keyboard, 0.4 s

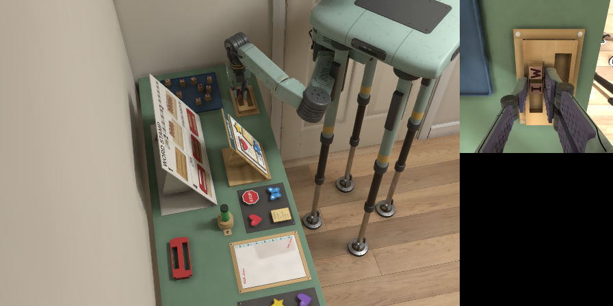R -36 1472 1460, 0 100 0, 98 0 18, 21. Base. Camera 2316, -4 79 62, 100 5 0

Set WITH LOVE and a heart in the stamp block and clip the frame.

> a14 r41 w7 q8
